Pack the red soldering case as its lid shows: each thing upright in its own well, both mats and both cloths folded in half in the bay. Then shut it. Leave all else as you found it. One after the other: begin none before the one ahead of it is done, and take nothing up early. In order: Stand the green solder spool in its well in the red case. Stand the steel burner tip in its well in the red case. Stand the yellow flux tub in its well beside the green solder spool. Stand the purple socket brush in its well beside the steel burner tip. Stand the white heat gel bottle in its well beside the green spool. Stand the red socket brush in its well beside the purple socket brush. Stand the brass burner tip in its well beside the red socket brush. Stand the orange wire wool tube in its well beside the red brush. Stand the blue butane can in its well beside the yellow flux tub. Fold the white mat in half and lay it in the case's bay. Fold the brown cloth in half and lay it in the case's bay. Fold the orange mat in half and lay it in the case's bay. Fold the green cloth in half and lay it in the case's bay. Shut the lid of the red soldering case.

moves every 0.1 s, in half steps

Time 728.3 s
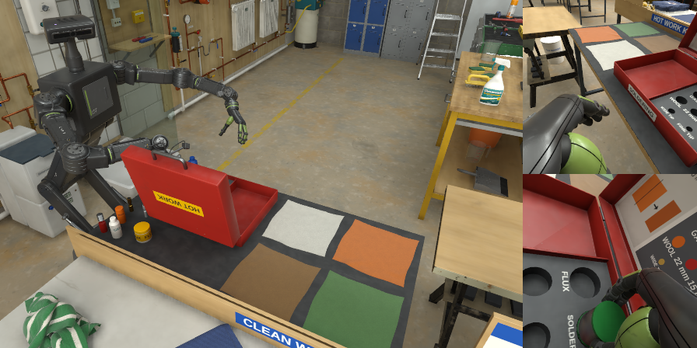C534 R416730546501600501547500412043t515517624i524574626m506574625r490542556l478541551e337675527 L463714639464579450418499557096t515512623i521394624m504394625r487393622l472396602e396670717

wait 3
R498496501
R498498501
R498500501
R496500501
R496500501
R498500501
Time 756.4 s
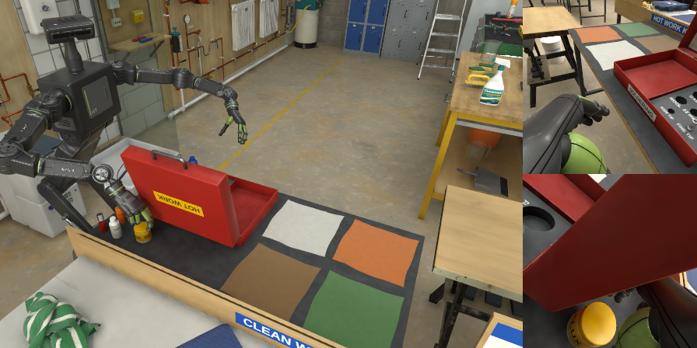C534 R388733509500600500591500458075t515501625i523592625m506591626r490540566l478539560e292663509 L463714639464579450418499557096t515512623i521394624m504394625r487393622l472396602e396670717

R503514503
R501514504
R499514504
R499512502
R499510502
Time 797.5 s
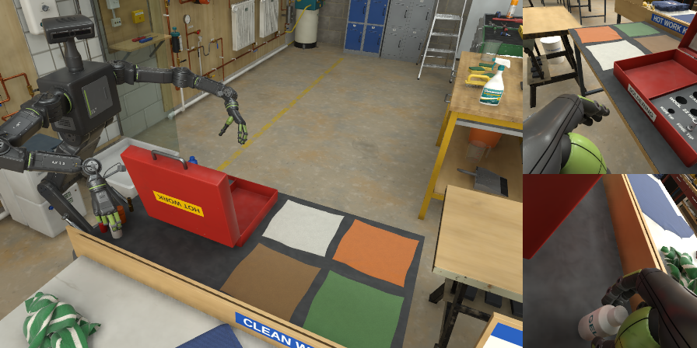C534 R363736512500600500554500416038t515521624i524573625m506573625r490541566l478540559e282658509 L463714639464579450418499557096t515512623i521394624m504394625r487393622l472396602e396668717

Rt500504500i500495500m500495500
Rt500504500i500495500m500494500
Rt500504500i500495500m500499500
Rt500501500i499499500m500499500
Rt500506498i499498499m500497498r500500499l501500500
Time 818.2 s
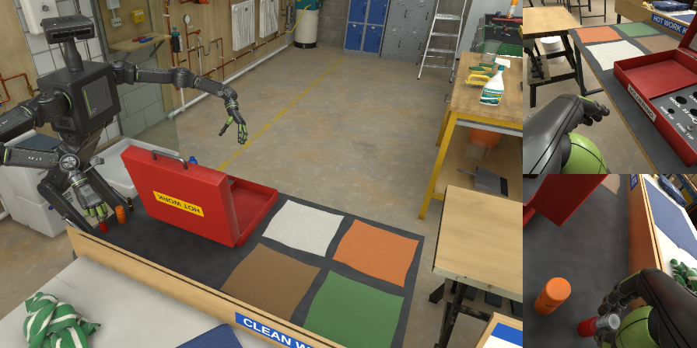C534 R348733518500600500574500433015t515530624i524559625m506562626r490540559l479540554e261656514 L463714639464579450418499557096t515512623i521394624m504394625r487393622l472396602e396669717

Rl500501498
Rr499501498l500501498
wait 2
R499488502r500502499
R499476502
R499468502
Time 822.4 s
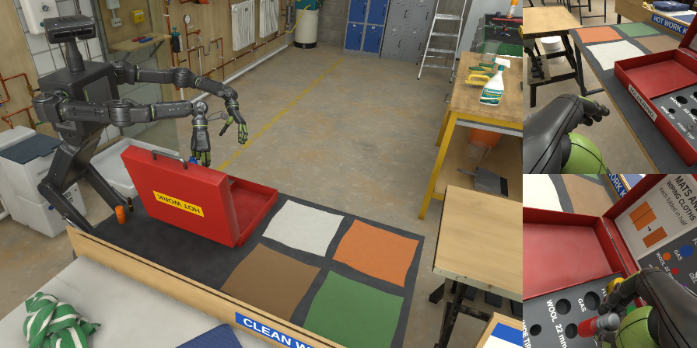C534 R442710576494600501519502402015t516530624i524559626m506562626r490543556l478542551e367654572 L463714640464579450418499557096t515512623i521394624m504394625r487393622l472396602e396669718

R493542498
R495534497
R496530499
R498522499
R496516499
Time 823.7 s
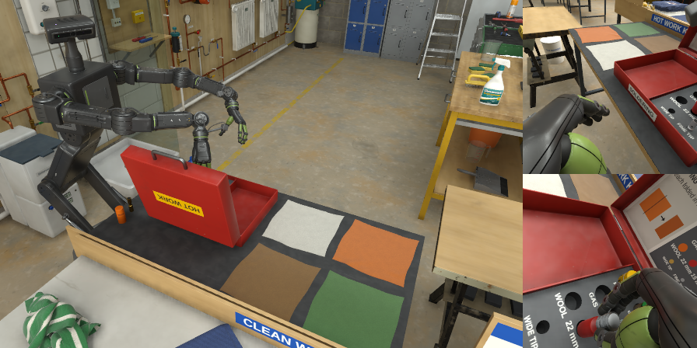C534 R442721576495600501519502402015t516530624i524559626m506562626r490543556l478542551e367661573 L463714640464579450418499557096t515512623i521394624m504394625r487393622l472396602e396669717

R493498496
R493498496
hold
hold
R498498499
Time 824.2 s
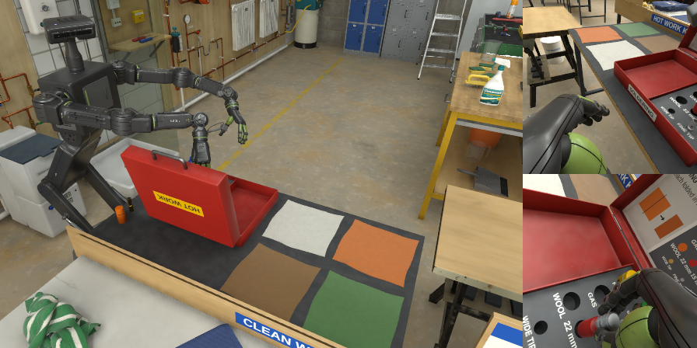C534 R441721575495600501519502402015t516530624i524559626m506562626r490543556l478542551e367661572 L463714640464579450418499557096t515512623i521394624m504394625r487393622l472396602e396669717

R497500497
R495502497
R495502495501502498500e498516499
Re501514502
R495502497
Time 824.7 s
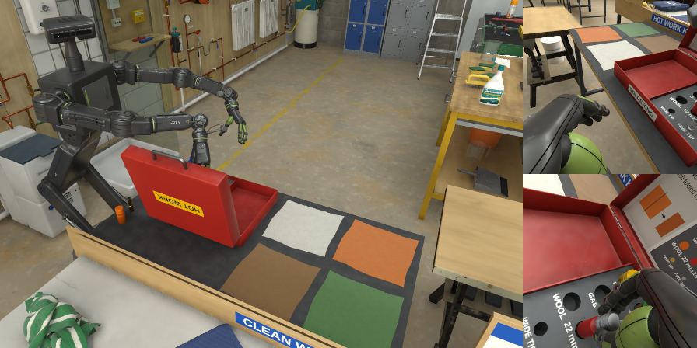C534 R441722575495600501518502402015t516530624i524559626m506562626r490543556l478542551e367663571 L463714640464579450418499557096t515512623i521394624m504394625r487393622l472396602e396669717

hold
hold
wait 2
R498498499
hold
R496500499
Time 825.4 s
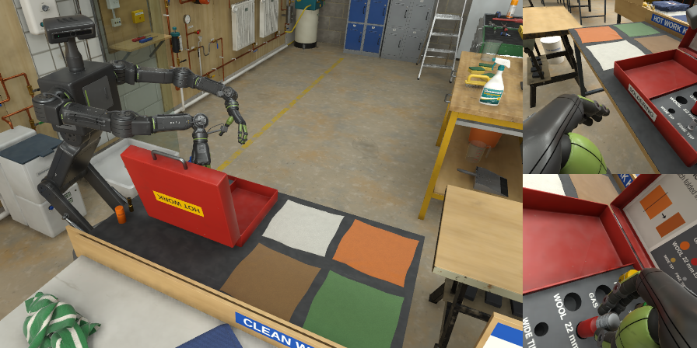C534 R442723575496600501518502402015t516530624i524559626m506562626r490543556l478542551e367663571 L463714640464579450418499557096t515512623i521394624m504394625r487393622l472396602e396669717

R496502499
R496502499
R496502499
R496504499
R496504499
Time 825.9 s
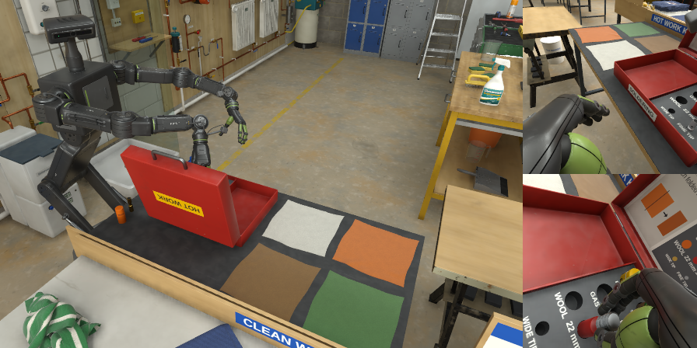C534 R442724575496600501518502402015t516530624i524559626m506562626r490543556l478542551e367664572 L463714640464579450418499557096t515512623i521394624m504394625r487393622l472396602e396669717

R496504499
R498502499
Rt500510497i499496499m500494497
R496498499
hold
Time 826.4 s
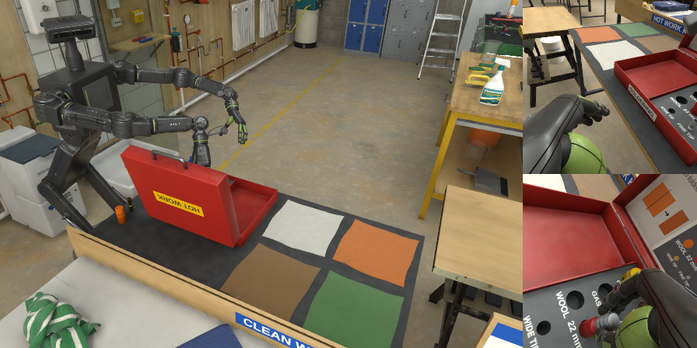C534 R442725575496600501518502402015t516530624i524559626m506562625r490543556l478542551e367665572 L463714640464579450418499557096t515512623i521394624m504394625r487393622l472396602e396669717

hold
R496500499
R496504499
R496508499
R496508499
R496506499
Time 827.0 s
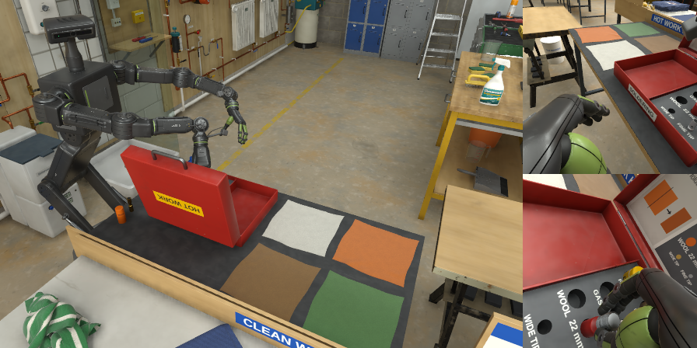C534 R442727575496600501518502402015t516530624i524559626m506562625r490543556l478542551e367666573 L463714640464579450418499557096t515512623i521394624m504394625r487393622l472396602e396669717

R495506497
R495506497
R495506497
R496504499
R496504499
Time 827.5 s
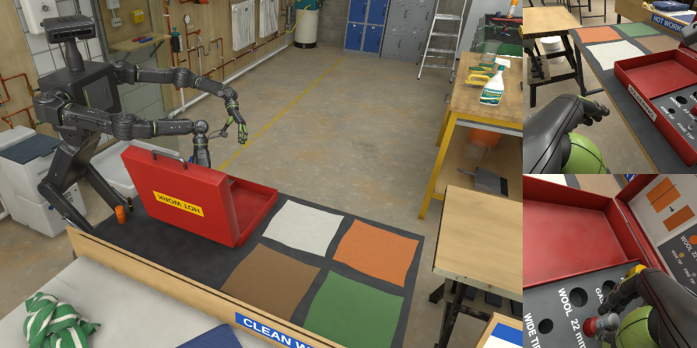C534 R441729575496600501518502402015t516530624i524559626m506562625r490543556l478542551e366667573 L463714640464579450418499557096t515512623i521394624m504394625r487393622l472396602e396669717

hold
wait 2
Rt500505499i500498499m500497499
Rt501500500i500501500m500499500
Rt500498500i500502500m500502500
Rt500496500i500504500m500504500
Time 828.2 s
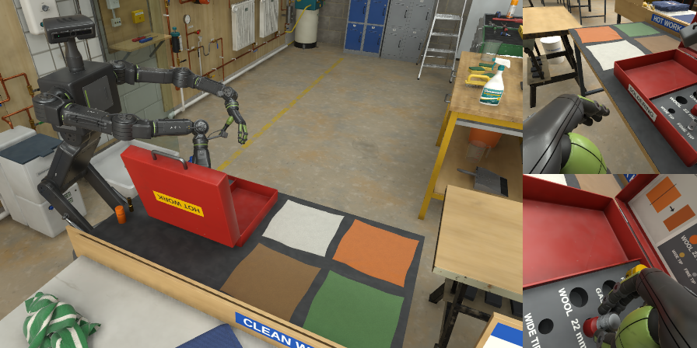C534 R441729575496600501518502402018t516529624i524560626m506562625r490543556l478542551e366667573 L463714640464579450418499557096t515512623i521394624m504394625r487393622l472396602e396669717

Rt500492500i500512500m500509500r500499502l500499501
Rt499493500r500496503l501497503
Rt499497500i500507500m500505500r500499505l501498505
Rm500501500r500499504
Rt500501500r500500506l500500502
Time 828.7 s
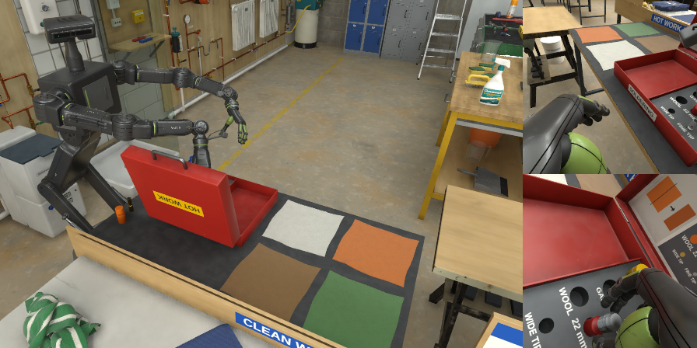C534 R441730575496600501518502402034t515522624i524571626m506571625r490541561l479539556e366667573 L463714640464579450418499557096t515512623i521394624m504394625r487393622l472396602e396669717

Rr500499505l500500502
hold
Rr500500502l500500502
hold
Rl500500502
R496494499
R496490499
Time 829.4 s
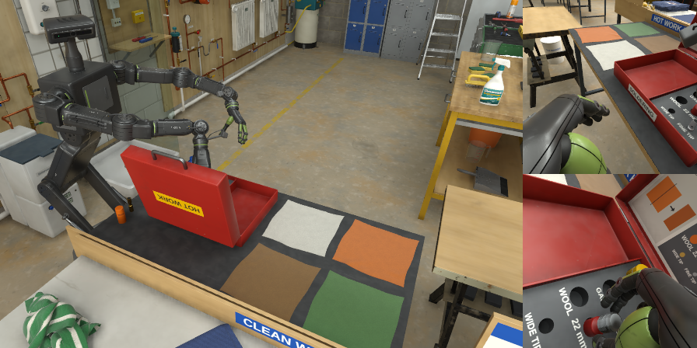C534 R441729575496600501518502402033t515523624i524571626m506571625r490540566l478539559e366667573 L463714640464579450418499557096t515512623i521394624m504394625r487393622l472396602e396669717

R498484499l501500501
R498480499
R496476499
R496472499
R496470499
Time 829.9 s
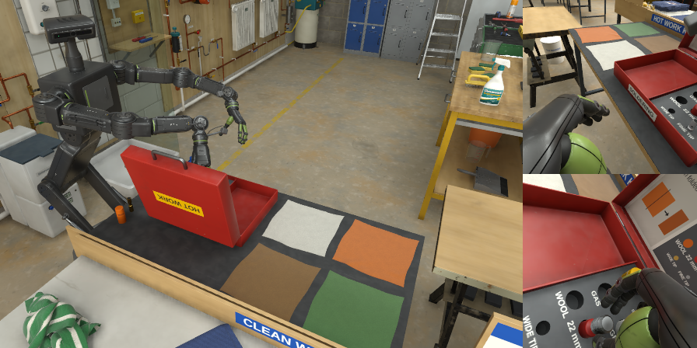C534 R442724575496600501518502402033t515523624i524571626m506571625r490540566l479539560e367664572 L463714640464579450418499557096t515512623i521394624m504394625r487393622l472396602e396669717

R496472499
R496478499
hold
hold
hold
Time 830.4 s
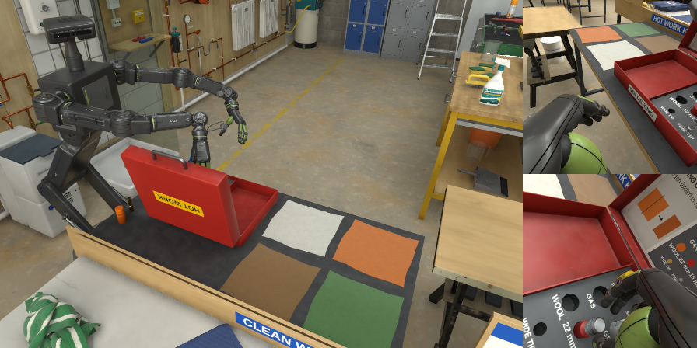C534 R441720575496600501518502402033t515523624i524571626m506571625r490540566l479539560e367662571 L463714640464579450418499557096t515512623i521394624m504394625r487393622l472396602e396669717

R484494494501496498500t500501500i500499500m500499500
R471490491499494498500
R461486486499494496500e487488445
R457486487499494496500
R453486486499492496500
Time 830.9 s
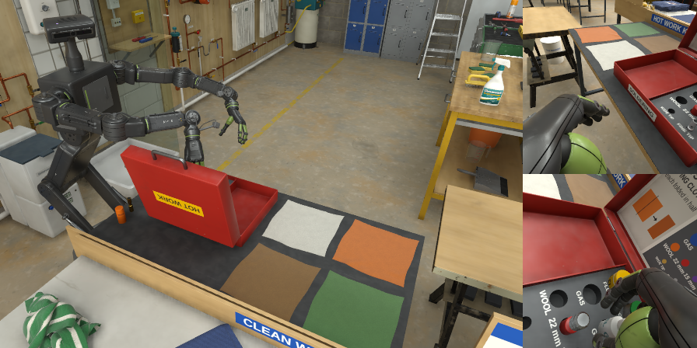C534 R434718573498600500523501403032t515524624i524570626m506570625r490540566l479539560e363660558 L463714640464579450418499557096t515512623i521394624m504394625r487393622l472396602e396669717

R448488485499492498500
R443490480499490498500
R437494480500488500500
R432498477500488500500
R429502474500488500500e455498440
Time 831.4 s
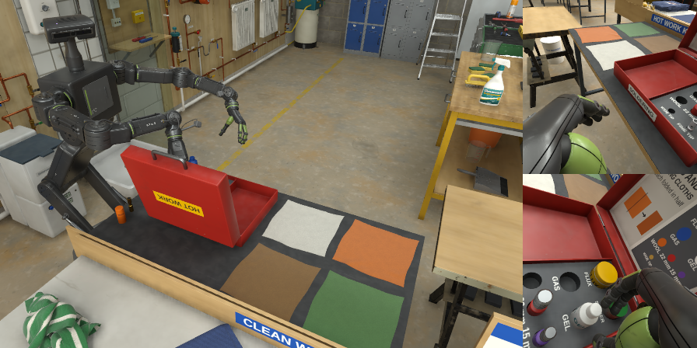C534 R421716568500600500532499405032t515524624i524570626m506570625r490540566l479539560e353660540 L463714640464579450418499557096t515512623i521394624m504394625r487393622l472396602e396669717

R424504471501488502500e451494441
R420502472501486502500e444494440
R420502472501486502500
R422504472500486500500
R420506472500486500500
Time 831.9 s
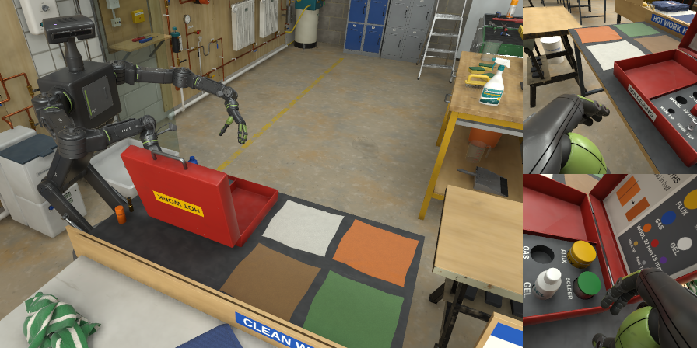C534 R400718561501600500543499410032t515524624i524570626m506570625r490540566l479539560e337659524 L463714640464579450418499557096t515512623i521394624m504394625r487393622l472396602e396669717

R424504473501486502500
R429502474501488502500
R434502477500488500500e435492466
R438504479500488500500
R443506480501490502500
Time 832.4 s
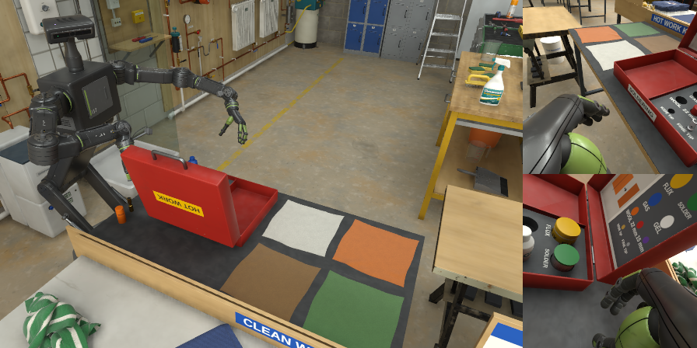C534 R379719553501600500555499417032t515524624i524570626m506570625r490540566l479539560e318658514 L463714639464579450418499557096t515512623i521394624m504394625r487393622l472396602e396669717

R452514484501492502500
R461520486500494500500
R468524490500496500500
R473524491500496500500
R479522493
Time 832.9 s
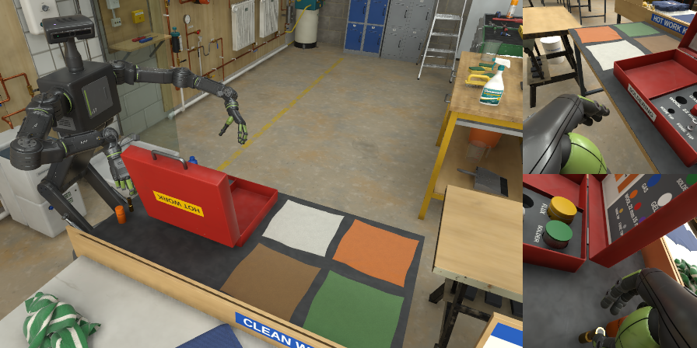C534 R368725549500600500560500420032t515524624i524570626m506570625r490540566l479539560e306660510 L463714639464579450418499557096t515512623i521394624m504394625r487393622l472396602e396669717

R482518496500498500500
R487514497
R491510496
R493504498
hold
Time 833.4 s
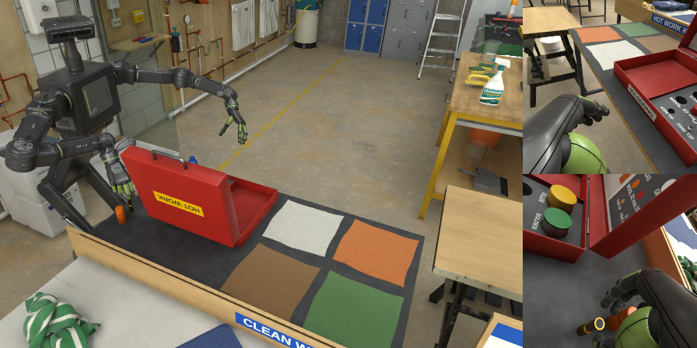C534 R366729548500600500561500421032t515524624i524570626m506570625r490540566l479539560e303662510 L463714639464579450418499557096t515512623i521394624m504394625r487393622l472396602e396669717

hold
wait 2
R501498502
R501500504
hold
R500498500
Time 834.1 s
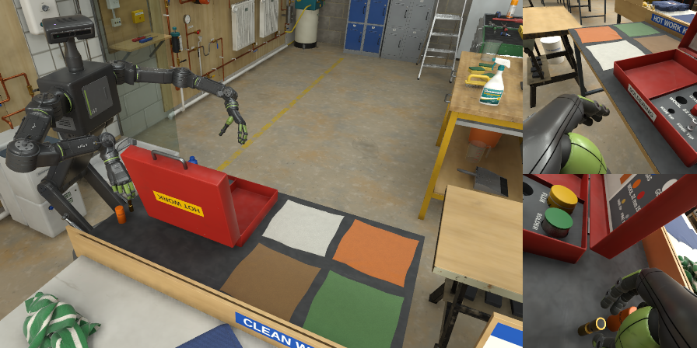C534 R366729549500600500561500421032t515524624i524570626m506570625r490540566l479539560e304662510 L463714639464579450418499557096t515512623i521394624m504394625r487393622l472396602e396669717

hold
hold
R498504501
R498510501
R496514501
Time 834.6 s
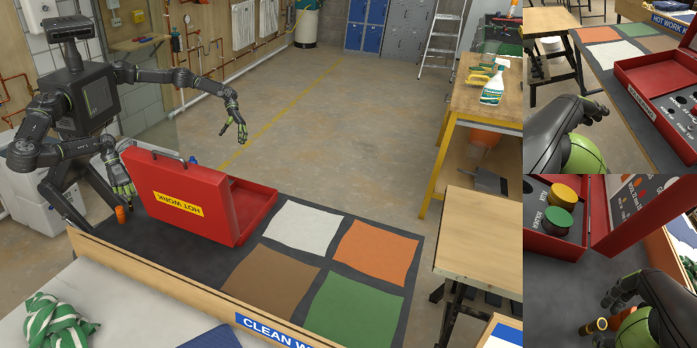C534 R366730548500600500561500421032t515524624i524570626m506570625r490540566l479539560e304662510 L463714639464579450418499557096t515512623i521394624m504394625r487393622l472396602e396669717

R496516501
R498516501
R499514502
R499512502
R498512501e507502502
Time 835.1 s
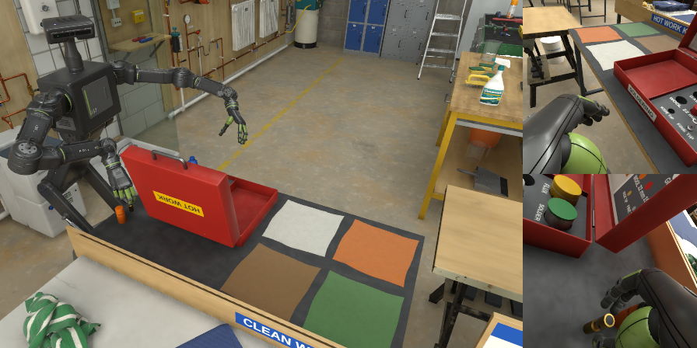C534 R366735549500600500561500421032t515524624i524570626m506570625r490540566l479539560e305664510 L463714639464579450418499557096t515512623i521394624m504394625r487393622l472396602e396669717

R498510501e509500504
R500504500
R498502501
hold
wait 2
Rt500505500i500494500m500495500
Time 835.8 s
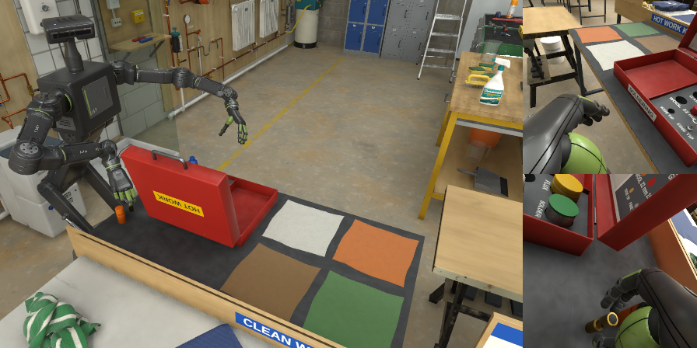C534 R366737548500600500561500421032t515524624i524570626m506570625r490540566l479539560e305664511 L463714639464579450418499557096t515512623i521394624m504394625r487393622l472396602e396669717

hold
Ri500494500m500495500
Rt500504500i500494500m500495500
Rt500504500i500494500m500495500
Rt500504500i500494500m500495500
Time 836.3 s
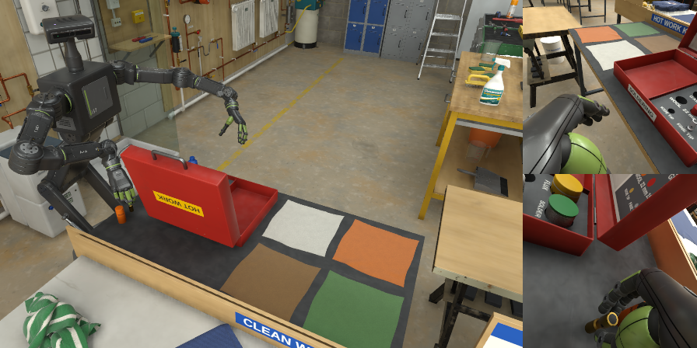C534 R366737548500600500561500421018t515529624i524562626m506563625r490540566l479539560e305664511 L463714639464579450418499557096t515512623i521394624m504394625r487393622l472396602e396669717

Rt500504500i500493500m500495500
Rt500504500i500494500m500495500
Rt499500500i499494500m500499500
Rt500505499i499497499m500498499l500500499
Rt501510497i498497498m500497498r500500497l500500498
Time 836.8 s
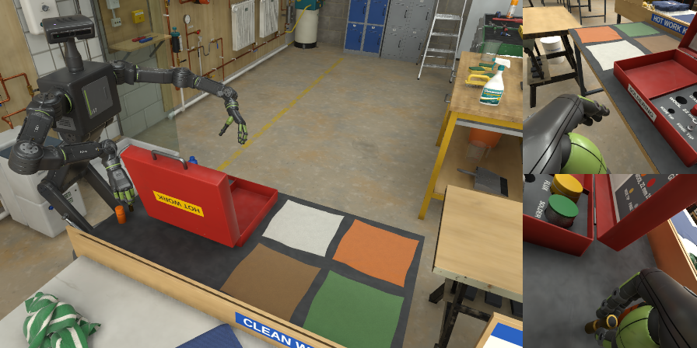C534 R366737548500600500561500421010t515531625i524555627m506558626r490540566l479539560e305664511 L463714639464579450418499557096t515512623i521394624m504394625r487393622l472396602e396669717

Rl501500497
Rt501508497r500500497
Rt501506498r500500497l501500497
Rr500500497
Rr500500497l500500498
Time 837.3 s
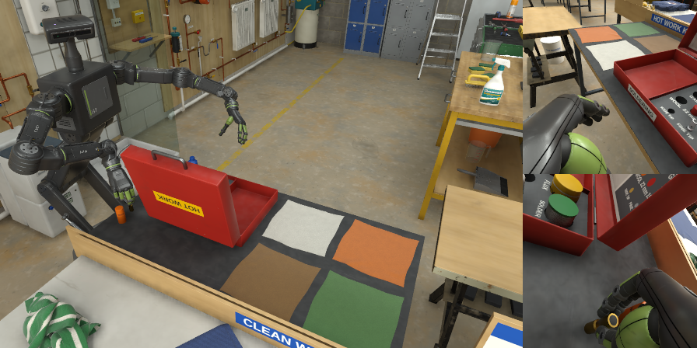C534 R366737548500600500561500421009t515533624i523556626m506559625r490540562l479539556e305664511 L463714639464579450418499557096t515512623i521394624m504394625r487393622l472396602e396669717

hold
Rr500501498l500501498
hold
hold
Rr499501499l500501499
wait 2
R498488501
R498478501
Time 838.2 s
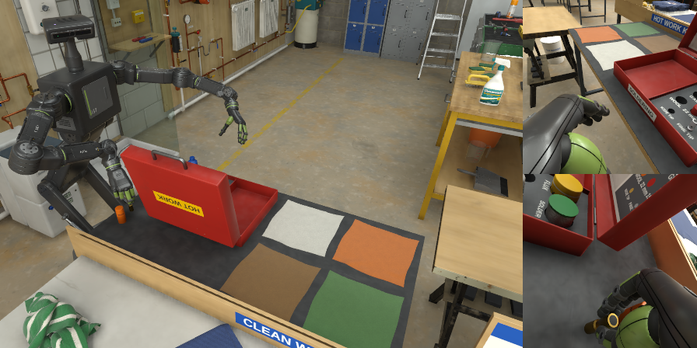C534 R366736548500600500561500421009t515533624i523556626m506559625r490541558l479541552e305664511 L463714639464579450418499557096t515512623i521394624m504394625r487393622l472396602e396669717

R499470502
R501466504
R504460505498498501500
R505460509
R515462519500496500500
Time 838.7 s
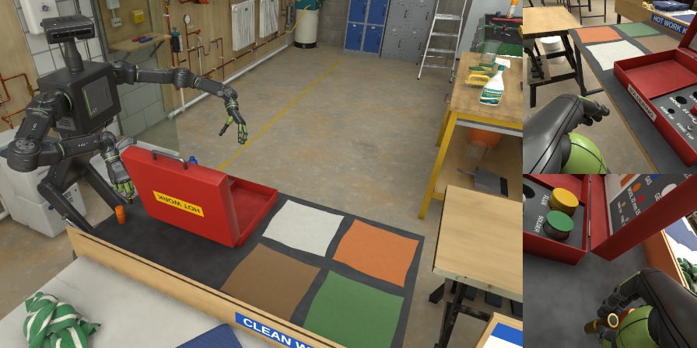C534 R367727549500600500561500421009t515533624i523556626m506559625r490541558l479541552e305661510 L463714639464579450418499557096t515512623i521394624m504394625r487393622l472396602e396669717

R524468529500494500500
R535474538500492500500e553490513
R541478545500490500500e561490517
R544480548500490500500e564492522
R547480551500490500500
